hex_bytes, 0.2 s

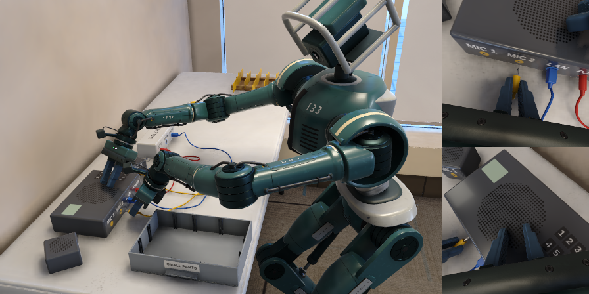R -380 708 1153, -41 79 -46, -75 0 66, 25. L -284 749 1059, -56 82 13, 23 0 97, 11. Base. Camera 1525, -2 46 89, 100 4 0

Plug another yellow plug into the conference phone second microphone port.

800800800800800800C2C8027F781F800800800FED800800800
